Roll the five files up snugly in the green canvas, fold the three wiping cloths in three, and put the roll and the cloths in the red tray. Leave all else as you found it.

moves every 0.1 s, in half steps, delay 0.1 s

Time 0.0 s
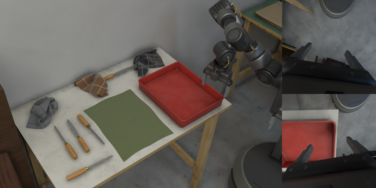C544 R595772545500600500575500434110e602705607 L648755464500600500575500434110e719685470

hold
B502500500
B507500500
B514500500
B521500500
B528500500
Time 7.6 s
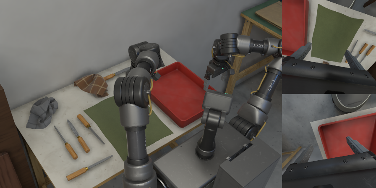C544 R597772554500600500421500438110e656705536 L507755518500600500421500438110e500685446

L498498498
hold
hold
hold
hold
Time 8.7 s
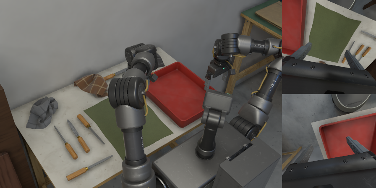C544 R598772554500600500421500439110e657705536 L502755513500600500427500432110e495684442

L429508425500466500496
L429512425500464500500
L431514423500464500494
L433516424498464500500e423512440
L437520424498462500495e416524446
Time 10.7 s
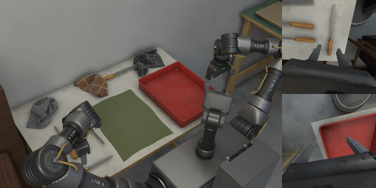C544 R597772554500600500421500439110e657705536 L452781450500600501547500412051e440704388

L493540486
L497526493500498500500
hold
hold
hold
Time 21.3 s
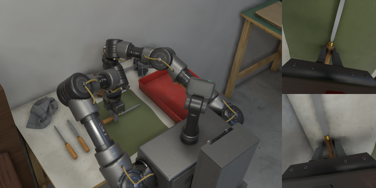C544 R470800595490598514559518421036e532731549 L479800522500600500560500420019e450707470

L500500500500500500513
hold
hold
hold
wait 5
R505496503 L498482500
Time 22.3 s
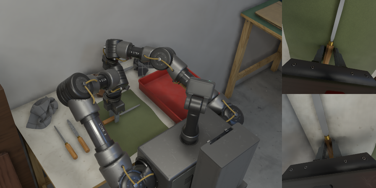C544 R470800595490598514559518421020e532731549 L479800522500600500560500420032e450707470

R511492507 L497462497
R519484508e512494511 L490442490500494500500
R521476505e518486512 L485436482500488500500
R523472499 L479442477500478500500
R522468493 L475454474500468500500
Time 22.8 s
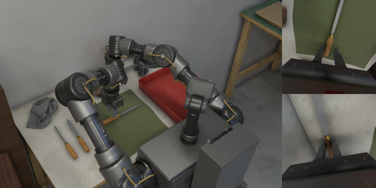C544 R473797597489598514559518421020e535729551 L477789520500600500564500424032e450702465

R521454478498500500500 L474464472500462500500
R520438464 L470466471500462500500
R517436444497500497500 L469470466500462500500
R511444433495500495500 L465474463500462500505
R505456423493500494500 L462480461498462500500e481492455
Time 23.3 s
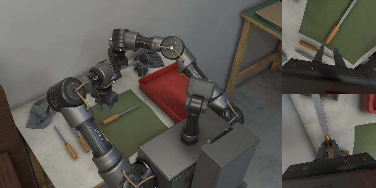C544 R478784588490599513559516421020e542718551 L469780512500600501586500449032e446698454

R502466418493500494500 L460484460498462500500
R499474414493500494500e508462465 L460486460500462500500
R497478413493500496500e505464466 L460490458500464500500
R495486411493500496500e502474472 L458496458500464500500
R493494412495500497500e497482475 L458498458500462502505
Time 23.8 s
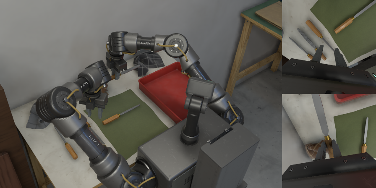C544 R478777567494600508559510420020e544709543 L459776502500600501598500479037e440698442

R491502412495500495500e494486474 L458502458500462502500
R491508412493500494500e491492477 L458506458500462500500
R491516414493500496500e490494479 L458512458498462500500e479506454
R490528418493500496500e487500483 L458514458498462500500e490500455
R491538422495500497500 L462516461500462500500e487504458
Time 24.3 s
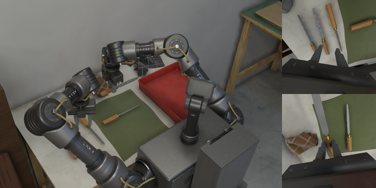C544 R476779545498600503560503420020e542706537 L448778491500600500599500513042e433700431

R491548430495500497500 L463520463500462500500e478514462
R490562442 L465528465500462500500
R493570459 L466530468500462500503
R497562477 L472534471500462502500
R498546489 L475538474500464502497
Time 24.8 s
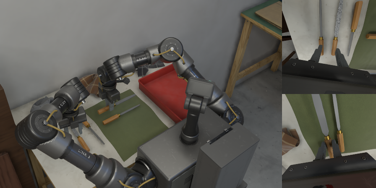C544 R474792531500600500560500420020e537711537 L440784483501600500591499542043e428703421

R499532496 L475556474500478500500
R500524498 L477570476500490500500
R500514500 L484566482
L494546492
L500522498
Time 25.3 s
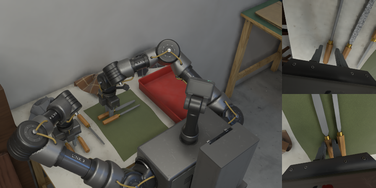C544 R473800529500600500560500420020e535716540 L434799477500600500582500557040e420713418

L500508500
hold
R500500500500500500514 L500500500500500500460
R502502500500500500507
hold
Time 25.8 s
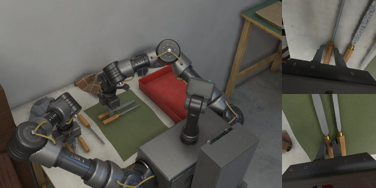C544 R473800529500600500560500420021e535716540 L434801476500600500582500557028e419715418

R500500500
hold
hold
hold
hold
R502480502 L502480502
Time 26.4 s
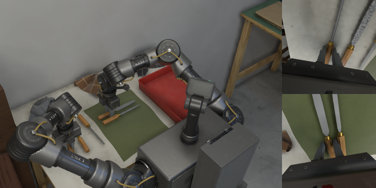C544 R473800529500600500560500420027e535716540 L434801477500600500582500557019e419715418

R505458505 L505462505
R515434514 L515442514500496500500
R529424525500498500504 L526434522500488500500
R542424542e552450504 L532438532500478500500
R552438553500500500500e559454513 L533450534498468500500
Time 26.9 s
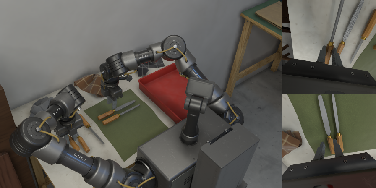C544 R477787533500600500560500420027e540710539 L437789480500600501579500562019e423709419

R558452560 L537458537498462500500
R562462563500500500503 L540462542500462500500
R567472566 L545466547500462500500e535470543
R569478569500500498503 L548470550500462500500e546462543
R568486571 L552474553500462500500e547466545
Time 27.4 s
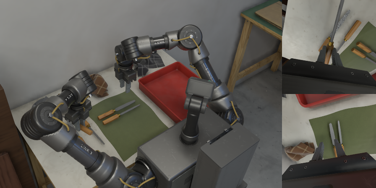C544 R493776549499600500560500420037e556701546 L447779490500600500554500584019e431702428

R568488571500500500503 L553478555502462498500e540478550
R568492571 L555482557502462498500
R568496573 L557484558500460500500
R568498573 L559490558500460500500
R567498568 L558494560500462500500
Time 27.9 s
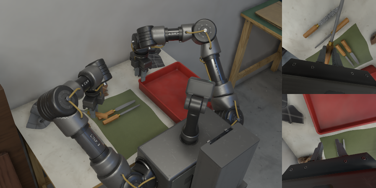C544 R510774567499600500560500420040e572699554 L461774505500600500523500597019e441696442

R553498555e539498511 L558498560500462498500
R536500539e524496503 L557500558500462500500
R518500520 L555504555502462500500
L555508555502462500500
R500500500 L554514553500462498500
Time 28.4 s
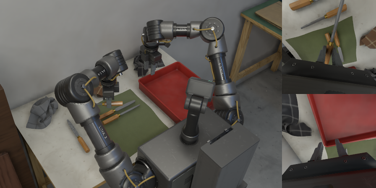C544 R520774578499600500560500420040e581699558 L476774520500600500489500599019e452697459

L550518552500462498500e543514555
L546520549500460500500e547506545
L543524545502460500500e544508541
L540528540502462500500
R500500500 L535534535500464500500
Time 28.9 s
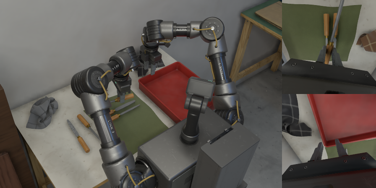C544 R520774578500600500560500420040e581699558 L488780532500600500456500590019e463700472

L530546531500472500500
L528558529500482500500
L520556521502492500500
L510544510
L503524503
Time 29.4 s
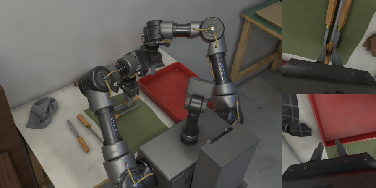C544 R520774578500600500560500420040e581699558 L495792539499600500440500580019e467709483

L500508498500500498500
hold
hold
L500498500
L500500500
L500506500
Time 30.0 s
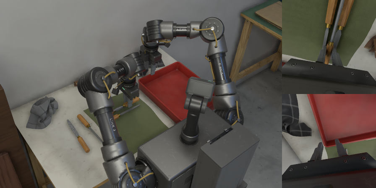C544 R520774578500600500560500420040e581699558 L495794539500600500440500580019e466711484

L500512500
L500518500
L500518500
L500514500
L500508500500500500515
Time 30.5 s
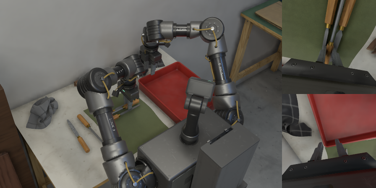C544 R520774578500600500560500420040e581699558 L495798539500600500440500580019e465713485

L500504498500500500509
hold
hold
hold
hold
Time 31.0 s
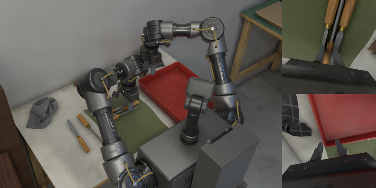C544 R520774578500600500560500420040e581699558 L495798539500600500440500580028e464714485

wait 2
L498480498
L495460495
L485442484500504500500
L477436474500510500500e497454458
L472444471500524500500
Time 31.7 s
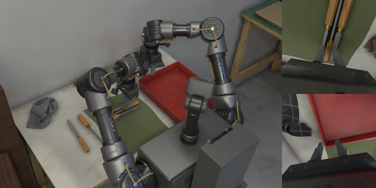C544 R520774578500600500560500420040e581699558 L494792538500600500441500581028e464710482

L470458469500534500500
L469468466500540500500
L467472464500540502505
L466474462500540502500
L463478457500540500504
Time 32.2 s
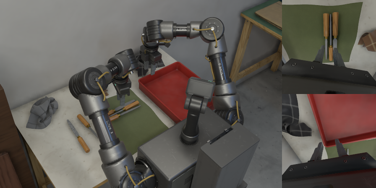C544 R520774578500600500560500420040e581699558 L486781530500600501466499594028e461701471

L459482454498540500500
L457486453498540500500
L457488453500540500500
L458492452500540500505e473482445
L456496451500540502500
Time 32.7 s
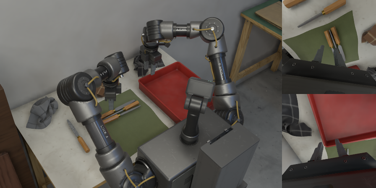C544 R520774578500600500560500420040e581699558 L476776518500600500501500600032e453696458

L456500451500540502504
L456504451500540500500
L456506451498540500500
L455510453500540500500
L459514454500540500500
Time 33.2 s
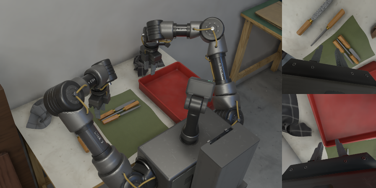C544 R520774578500600500560500420040e581699558 L464777506500600500536500593040e445694445

L461518456500540500500
L460520458500540502500e478504460
L462524461500540502500e479506465
L468528462500540500500e476512468
L471534467500540500500e469522475
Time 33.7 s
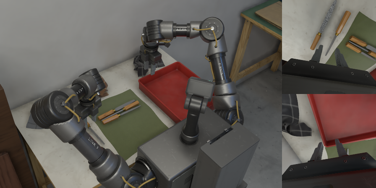C544 R520774578500600500560500420040e581699558 L454782495500600501566500575040e438696434

L472540469498538500500e459536483
L472554471500526500500e455544490
L475566474500514500500
L484562480
L492548490
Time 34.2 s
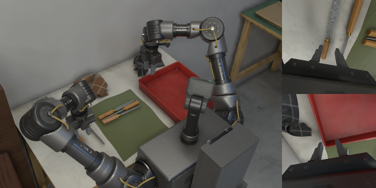C544 R520774578500600500560500420040e581699558 L447794487500600500584499554040e428705429

L498526498
L500510500
hold
L500498500500500500460
hold
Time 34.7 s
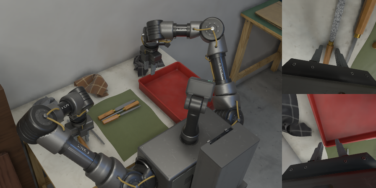C544 R520774578500600500560500420040e581699558 L446800486500600500584500554040e425708430

L500500500
hold
hold
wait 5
L502482500
L505460503500498500500
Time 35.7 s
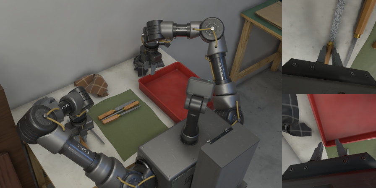C544 R520774578500600500560500420040e581699558 L446800486500600500584500554020e425708430

L511440513500494500500
L518434522500486502500
L522440530500476502500
L526450532500466500500e534470520
L527460533500462498500e532476523
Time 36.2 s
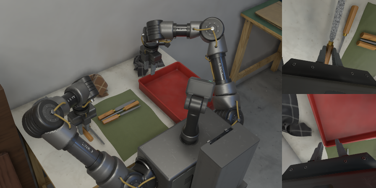C544 R520774578500600500560500420040e581699558 L449787490499600500579500562020e431702431

L531464536500460500500
L534468540500460500500
L535472545500460500500
L539474548500460500500
L539478548500460500500
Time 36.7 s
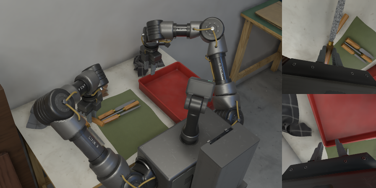C544 R520774578500600500560500420040e581699558 L458777501500600500550500587020e439697439

L540482548500460500500
L542486550500460500500
L544490553500460500500e538498550
L543492555502460500500e538500550
L544496553502460500500e536504549
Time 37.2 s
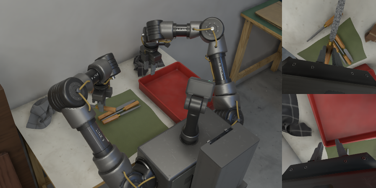C544 R520774578500600500560500420040e581699558 L468774514500600499516501599020e448695452

L542500552500460498500e534508551
L542504550500462498500
L540508550500460500500
L540512548500460500500
L539516548500460500500e537514545
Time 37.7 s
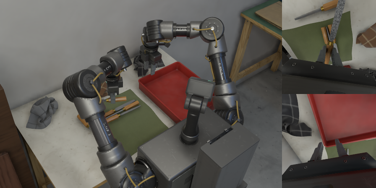C544 R520774578500600500560500420040e581699558 L479775527500600500480500598020e457698465

L535520543502460500500e539510537
L532524540502460500500e533514536
L529526537502460500500
L527532535500464500500
L527550533500474500500
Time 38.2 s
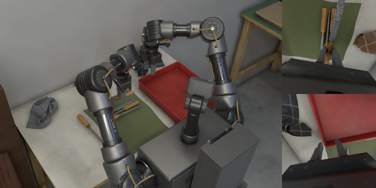C544 R520774578500600500560500420040e581699558 L487780537500600500447500585020e466702476

L526564530500486500500
L518562520
L508548510
L503530503
L502518500
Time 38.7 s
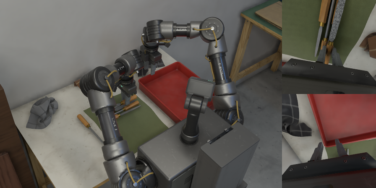C544 R520774578500600500560500420040e581699558 L492794543500600500440500580020e467711485

L500508500
L500502500500500500515
L498500500500500500509
hold
hold
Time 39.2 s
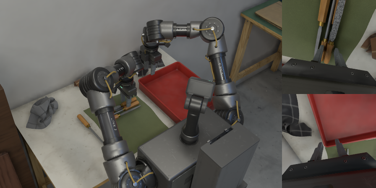C544 R520774578500600500560500420040e581699558 L492796543500600500440500580035e467713486

hold
hold
hold
hold
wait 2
L498480498
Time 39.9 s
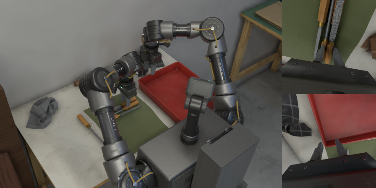C544 R520774578500600500560500420040e581699558 L492796543500600500440500580029e467713486

L495460495
L486446489500508500500
L477444483500518500500
L469452481500528500500
L468462478500536500500
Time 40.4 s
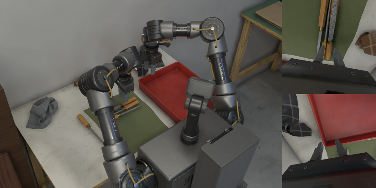C544 R520774578500600500560500420040e581699558 L489785540500600500447500585029e467707481

L468472478500540500500e491470465
L466474476500540500506
L463480473500540500500
L461482473500540500505
L457486472500540500500
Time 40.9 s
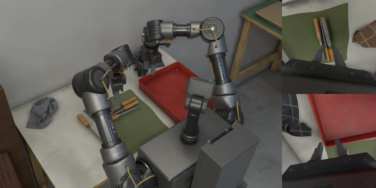C544 R520774578500600500560500420040e581699558 L480779534500600500479500598035e464700473

L457488472500540500503
L455492471500540500500
L458496470500540500500
L458502470500540500503
L456504470500540502500
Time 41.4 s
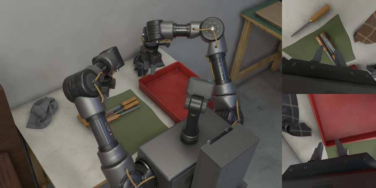C544 R520774578500600500560500420040e581699558 L469777527500600500514499599040e458697464

L456508470500540502500e484490470
L457512472500540500500e484492470
L459516472500540500500e479496473
L461518473500540500500e468506478
L463524475500540500500e463516483
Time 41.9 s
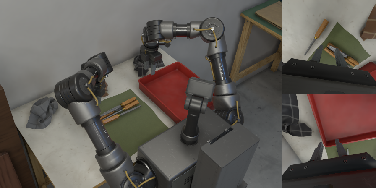C544 R520774578500600500560500420040e581699558 L458779520500600500548500588039e452695456

L464530476500540500500e462518485
L468534478500540500500e461524489
L471538481500538500500e461526493
L473554482500528500500
L477568485500516500500e456542503
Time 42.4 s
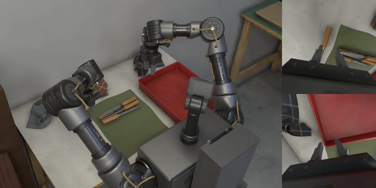C544 R520774578500600500560500420040e581699558 L450788514500600500575500566039e443700452

L484566488e457548507
L491550494e469538509
L498524498e484520507
L500508498
hold
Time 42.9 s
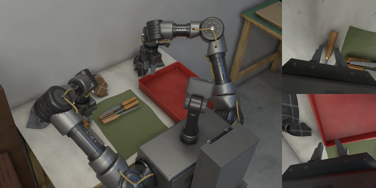C544 R520774578500600500560500420040e581699558 L447800512500600500578500563039e434709454

L500500500500500500461
hold
hold
hold
hold
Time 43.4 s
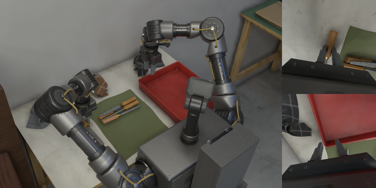C544 R520774578500600500560500420040e581699558 L447800512500600500578500563019e434709454

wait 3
L502480500
L504460501
L509438504500496500500
L517430506500490502500
L519438508500478502500
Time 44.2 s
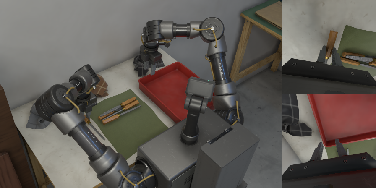C544 R520774578500600500560500420040e581699558 L448792513500600500577500564019e436706452

L519454508500466500500
L521466509500460500500
L523472509500460500500
L524474510500460500500e519488508
L524478510500460500500e519490508
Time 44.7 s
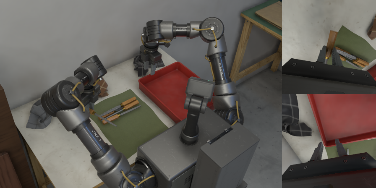C544 R520774578500600500560500420040e581699558 L453781515500600500554500584019e442701453

L526480510500460500500
L526484510500460498500
L528488512500460498500
L528492512500460500500
L530494513500462500500e524490513
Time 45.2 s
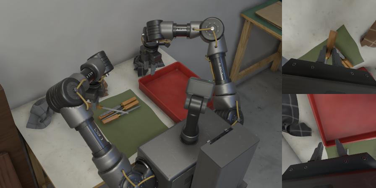C544 R520774578500600500560500420040e581699558 L460777518500600501521499598019e445700455

L528496510500462500500e526486510
L528500510500460500500e520494513
L528504510500460500500
L526508512500460498500
L526510512500460498500
